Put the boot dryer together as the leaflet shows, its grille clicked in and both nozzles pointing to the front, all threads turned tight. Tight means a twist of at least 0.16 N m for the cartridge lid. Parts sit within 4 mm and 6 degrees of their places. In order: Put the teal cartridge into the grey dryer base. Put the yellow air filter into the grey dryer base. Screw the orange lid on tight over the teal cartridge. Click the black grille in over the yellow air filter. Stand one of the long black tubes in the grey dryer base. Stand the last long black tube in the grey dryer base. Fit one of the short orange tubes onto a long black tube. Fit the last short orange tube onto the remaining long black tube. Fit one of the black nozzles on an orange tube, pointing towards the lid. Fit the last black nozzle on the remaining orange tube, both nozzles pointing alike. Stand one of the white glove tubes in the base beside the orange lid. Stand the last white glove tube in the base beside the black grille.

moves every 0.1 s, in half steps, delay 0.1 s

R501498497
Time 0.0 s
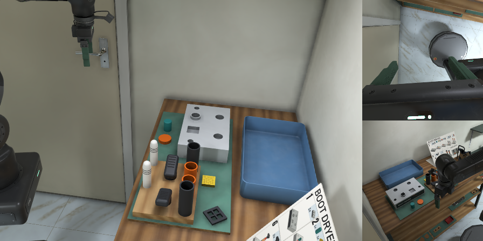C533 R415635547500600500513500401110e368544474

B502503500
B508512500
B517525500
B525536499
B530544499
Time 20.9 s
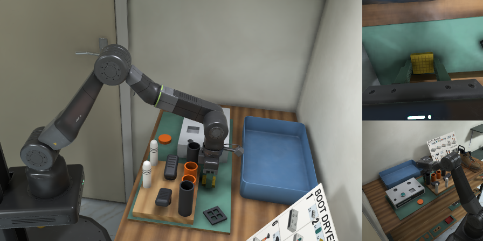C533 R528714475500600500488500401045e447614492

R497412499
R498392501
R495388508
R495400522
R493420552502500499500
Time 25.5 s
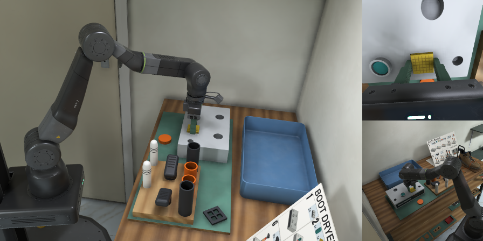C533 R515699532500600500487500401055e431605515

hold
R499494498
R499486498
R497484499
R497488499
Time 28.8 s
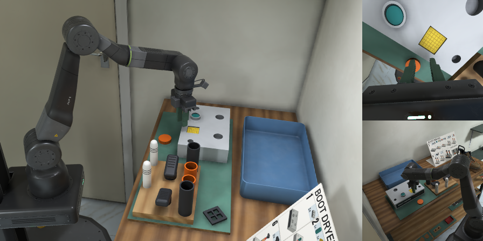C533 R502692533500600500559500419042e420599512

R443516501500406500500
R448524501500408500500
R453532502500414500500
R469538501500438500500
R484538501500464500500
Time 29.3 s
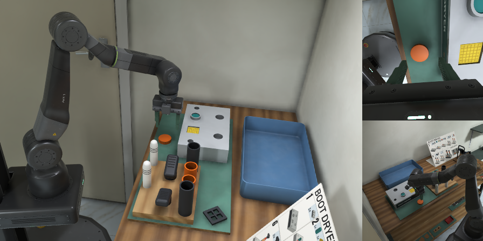C533 R489699534500600500600500490068e411596510

R493524500500484500500
hold
hold
hold
R498518501
R499538503500502500500
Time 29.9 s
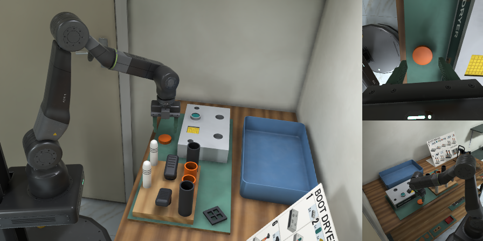C533 R488704534500600500600500501068e412596511

R498540501
R499532498
R499524498
R499518498
R497510499
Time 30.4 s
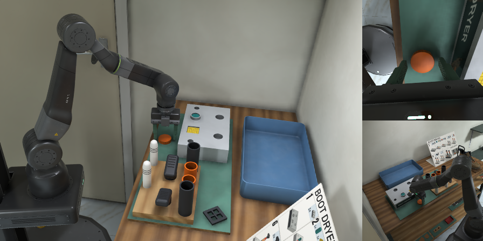C533 R488713534500600500600500500068e416598513

R497506499
hold
hold
R500498500500500500480
hold
hold
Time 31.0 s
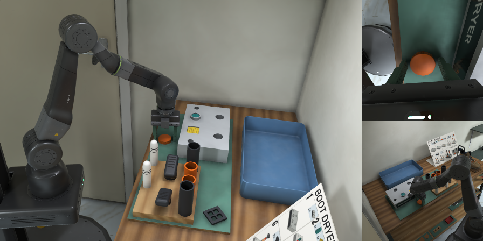C533 R488715534500600500600500500068e417599514

hold
hold
hold
hold
hold
R499478498500498500495
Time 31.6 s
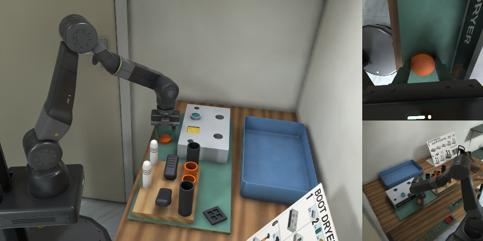C533 R488715534500600500600500500052e417599514

R500454500500490500500
R508434505502466499500
R518426512503440501500
R526432519503424501500
R537446524503416501500
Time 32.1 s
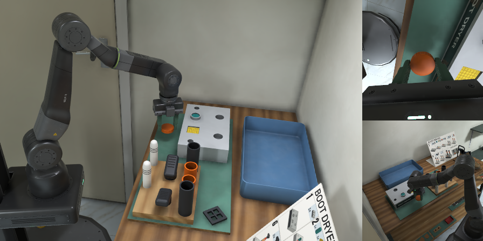C533 R490700536499600501595500532052e413597512

R546458530504414502500
R551466534502414503500
R552472535501414502500
R552474535501414502500
R553474534502414503500
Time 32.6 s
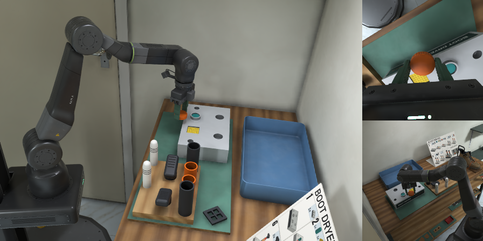C533 R504690545496600501542501591052e421601516

R553476534502416503500
R552486533501432502500
R547498529501452502500
R531514518500474500500
R512524507
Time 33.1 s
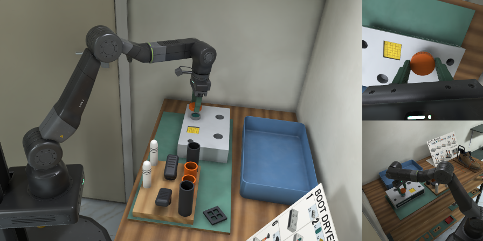C533 R518687554493600498481500598052e435610524

R500514500
R499504498
hold
hold
R498510497
R496522498
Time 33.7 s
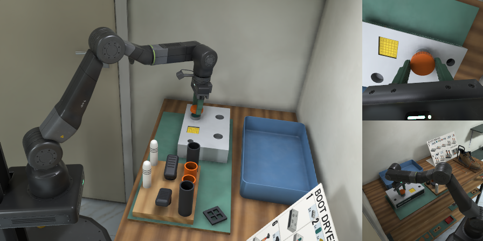C533 R519690554493600498480500598052e437612525

R496522498501498502500
R497514499
R499508498
R499504498
R496502498501502497500
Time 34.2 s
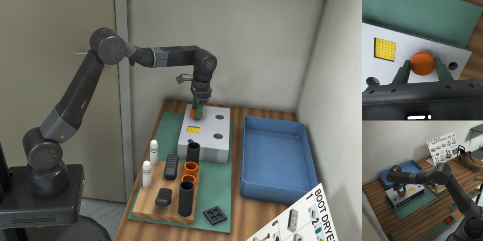C533 R518695554493600499479500598052e438613526

R493502497
R493502497502500492500
R499504498503498486500
R499504498
R499504498501500497506
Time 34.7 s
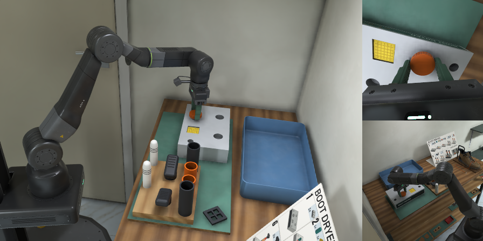C533 R518696554499600500480500598052e435610525

hold
hold
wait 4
R499500498500550500500
R499502498500600500500
R499502498500616500500
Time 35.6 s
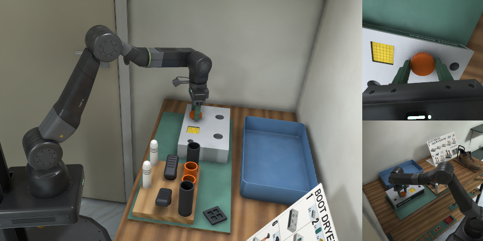C533 R518696554500600500494500600052e434610525

R499502496500618500500
R499502496500620500500
R499502496500620500500
R497502495500618500500
R497502495500618500500
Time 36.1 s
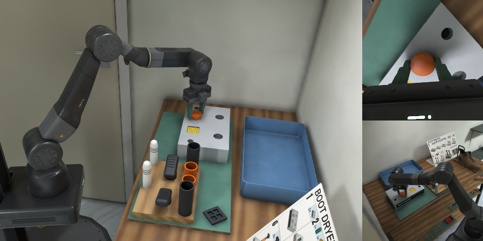C533 R518697555500600500586500551052e435610525

R496502493500620500500
R496502493500620500500
R494502494500620500500
R494502494498620501500
R494502494499618503500
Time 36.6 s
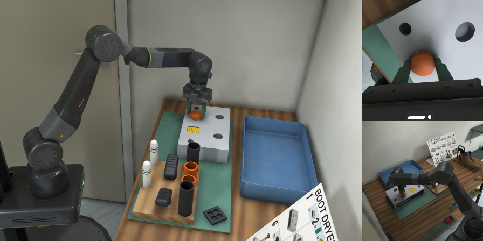C533 R518697555501600501584500446052e434610525

R492502495499618503500
R492502495499620503500
R492502495499620503500
R491502497501618502500
R492502498501618502500
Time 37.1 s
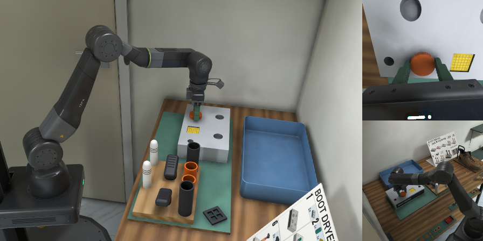C533 R519697554501600500489500401052e434610525

R492500498502620503500
R493500500502620503500
R493500500501618502500
R494500502501618502500
R496500501501618502500
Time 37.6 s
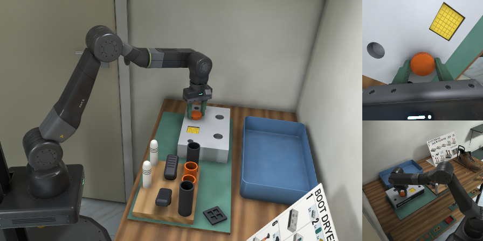C533 R518697554500600499406500465052e435610525

R496500501502618499500
R496500501502620499500
R497500502500612500500
R498500501500570500500
hold
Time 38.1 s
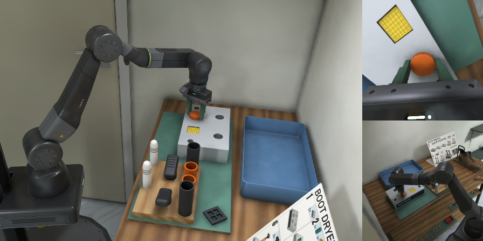C533 R518697554500600500426500567052e435610525

hold
hold
R498500501500500500512
hold
hold
hold
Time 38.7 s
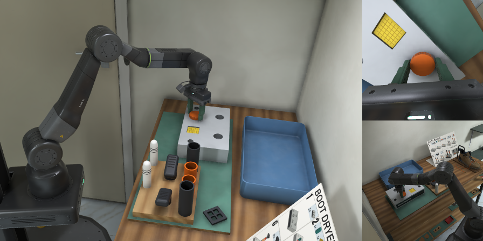C533 R518697554500600500433500575063e435610525

R498498497502476499500
R498498497502430499500
R499498498500400500500
R499498498500390500500
R499498498500388500500
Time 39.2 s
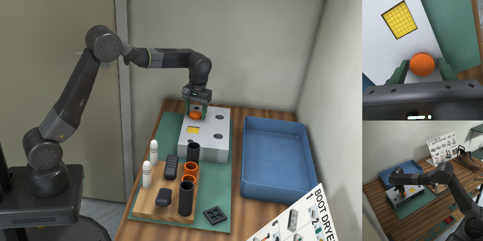C533 R518697554500600500408500539064e435610525

R499498498500390500500
R497500499500390500500
R497500499500388500500
R499498498500388500500
R499498498500390500500
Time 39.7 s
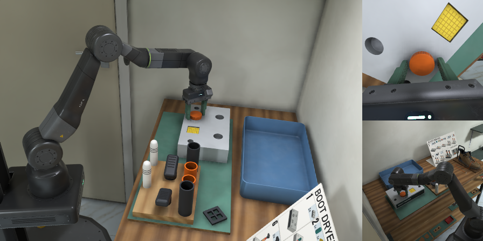C533 R518698554500600500420500440064e435610525

R499498498500390500500
R499498498500388500500
R499498498500388500500
R497498499500390500500
R497498499500390500500
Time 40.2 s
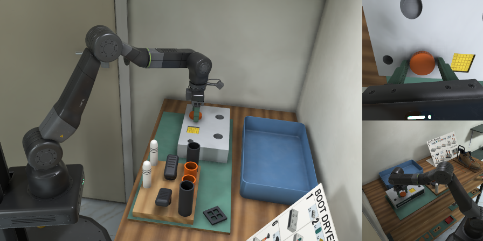C533 R518697554500600500513500401064e435610525

R499498498500388500500
R499498498500388500500
R499498498500390500500
R499498498500390500500
R499498498500388500500
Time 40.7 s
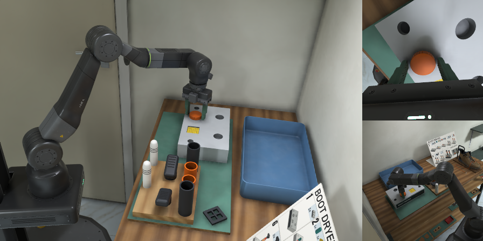C533 R518697554500600500592500461064e435610525

R499500498500388500500
R497498499500390500500
R497498499500390500500
R498498497502388499500
R498498497502388499500
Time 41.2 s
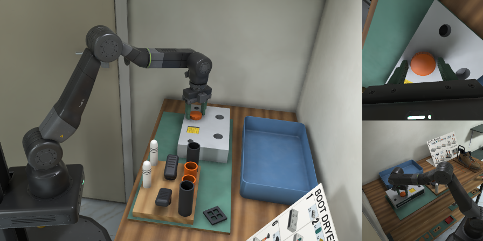C533 R518697554500600500580500560064e435610525

R499498498500390500500
R499498498500390500500
R499500498500388500500
R499498498500414500484
R497498499500458500500
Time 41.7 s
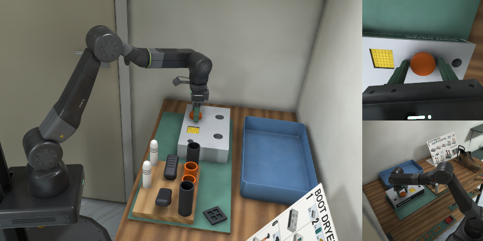C533 R518697554500600500487500599064e435610525

hold
hold
R499498498
hold
R499498498502500499496
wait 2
R499498498500548500500
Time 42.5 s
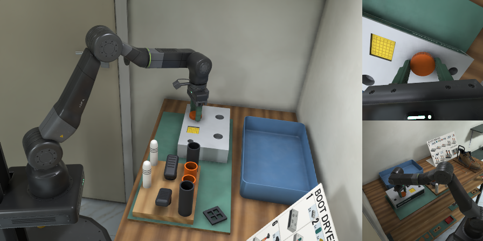C533 R518697554500600500469500595052e435610525

R499498498500594500500
R499498498500610500500
R499498498500610500500
R499498498500610500500
R498498497500612500500
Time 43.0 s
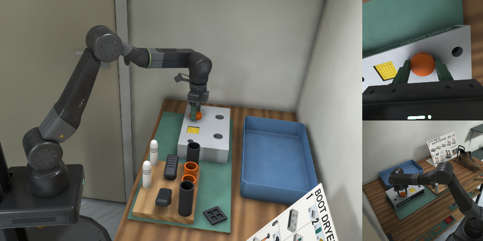C533 R518697554500600500543500590052e435610525

R498498497500612500500
R498498497500612500500
R497498495500612500500
R497498495500610500500
R497498495500610500500
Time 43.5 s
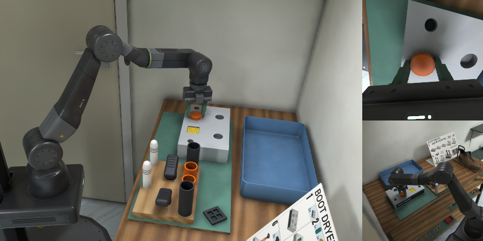C533 R518698555500600500600500507052e435610525

R497498495500612500500
R495498496500612500500
R495498496498612501500
R495498496498610501500
R495498496500610500500
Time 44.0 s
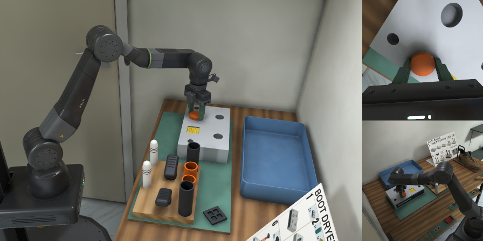C533 R519698554500600500556500417052e435610525

R493498497500612500500
R493498497499612503500
R493498497501610502500
R493498497501610502500
R494498499501612502500
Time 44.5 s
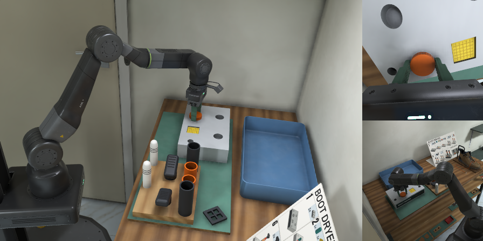C533 R519698554501600500457500410052e435610525

R494498499501612502500
R494498499501612502500
R494498499501610502500
R496498501501610502500
R496498501500612500500
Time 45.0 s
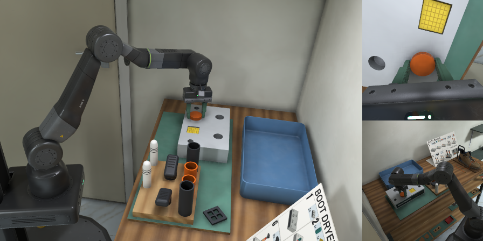C533 R518698554500600500400500492052e435610525

R496498501500612500500
R497498499502604499500
R497498499502564499500
R497498499500522500500
R497498499500504500500
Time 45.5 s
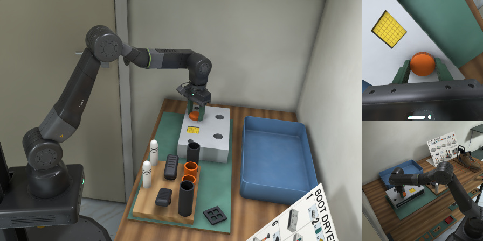C533 R518698554500600500432500574052e435610525

hold
R497498499500500500512
hold
hold
hold
hold
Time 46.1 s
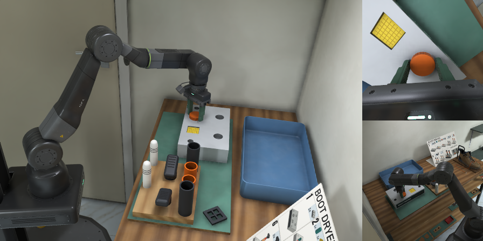C533 R518698554500600500434500575064e435610525

hold
R499498498500494500500
R499498498500460500500
R499498498500424500500
R499500498500410500500
R499500498500408500500
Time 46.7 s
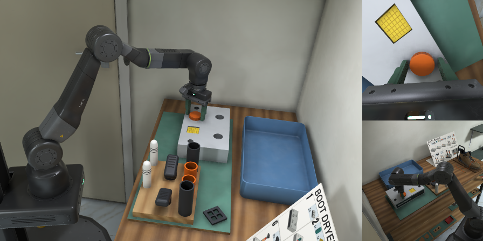C533 R518698554500600500415500552064e435610525

R499498498500406500500
R499498498500406500500
R499498498500406500500
R499498498501412502500
R497498499501446502500
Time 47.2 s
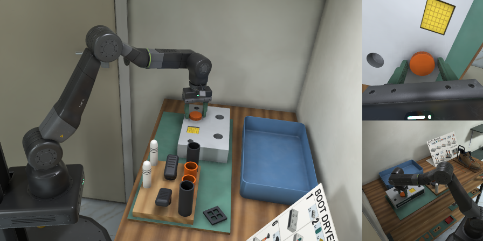C533 R518698554500600500405500468064e435610525

R497498499500482500500
hold
R499498498500500500484
hold
hold
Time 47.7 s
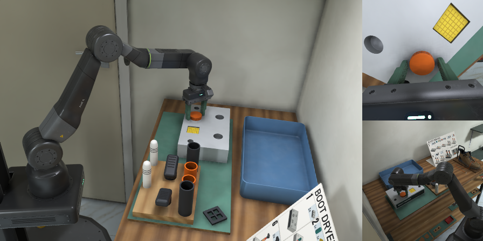C533 R518698554500600500416500446064e435611525

hold
hold
hold
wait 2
R498498497500538500500
R498498497500578500500
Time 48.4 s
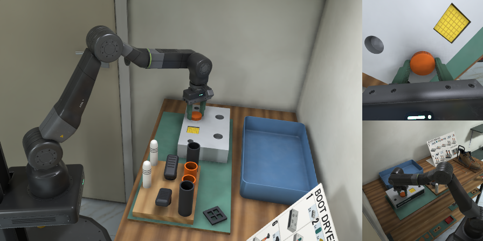C533 R518698554500600500416500446052e435611525

R498498497500592500500
R496498498500590500500
R496498498500576500500
R496498498500560500500
R496498498500550500500
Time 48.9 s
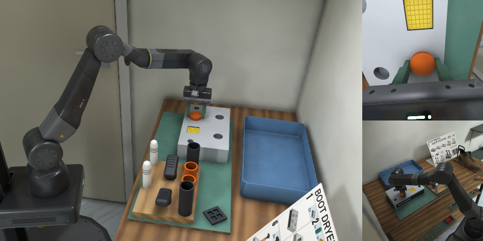C533 R518698554500600500401500516052e435611525

R496498498500542500500
R496498498500536500500
R496498498500532500500
R497498499500520500500
hold
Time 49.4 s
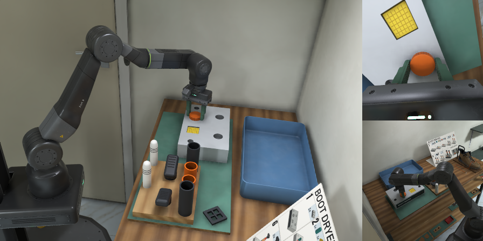C533 R518698554500600500413500550052e435610525

R497498499500504500500
hold
R497498499500504500514
hold
hold
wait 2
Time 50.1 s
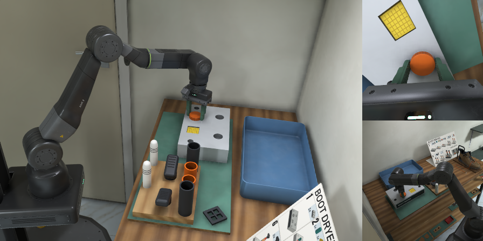C533 R518698554500600500415500552064e435610525

hold
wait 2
R499474496
R500448488500498500506
R500430467500494500500
R505428442500490500500
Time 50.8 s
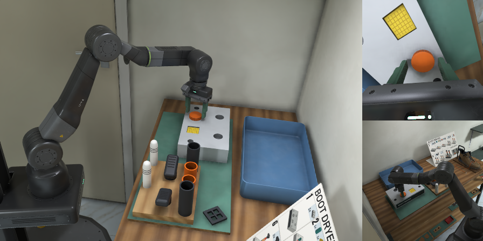C533 R518693553500600500415500553065e434609524

R510440412500484500500
R512458390500476500500
R512476380500472500500
R511488378500468500500
R511494378500468500500
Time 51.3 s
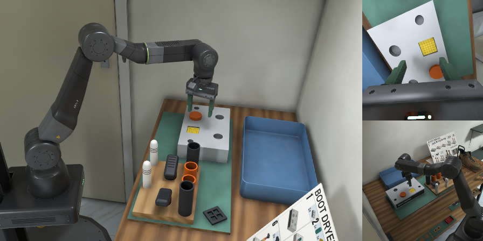C533 R521679529500600500407500537071e431605513

R513498377500468500500
R513498377500466500500
R513498377497466499500
R511498378497468499500
R512500380500468500500
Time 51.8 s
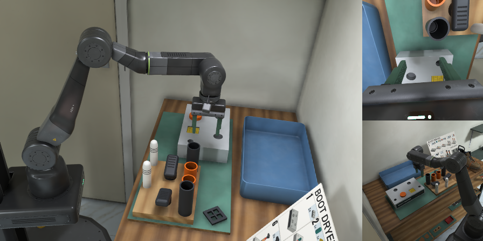C533 R524679496500600500400500506071e433604500

R512502380500466500500
R512504380499466498500
R512510380499468498500
R512520380498468501500
R512536387498470501500
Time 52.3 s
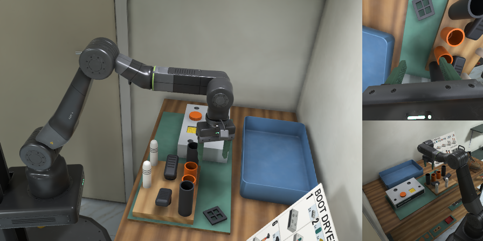C533 R528680462500600501403500475071e440608487

R510554398499472498500
R507574419499478498500
R505584442499486498500
R503576467
R500554488498498501500
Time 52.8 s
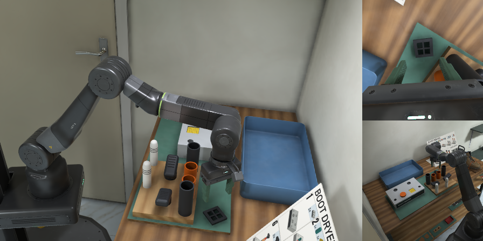C533 R531697437500600501411500454071e449617475

R497526499
hold
R498498501
hold
hold
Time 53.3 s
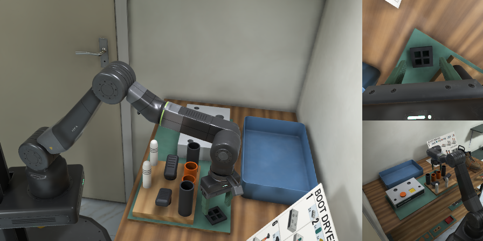C533 R531705435499600500412500453071e451619474

hold
R498498504
R497498507
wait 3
R499514498501498497500
R499528498
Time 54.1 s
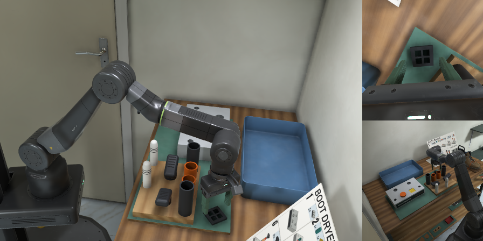C533 R531705436499600500412500453071e451619474

R498532501
R498526501
R498520501
R498514501
R498508501
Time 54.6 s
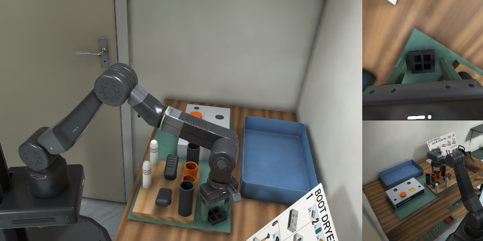C533 R531712436500600500412501453071e453620474

R498504501
hold
hold
R498498501500500500475
hold
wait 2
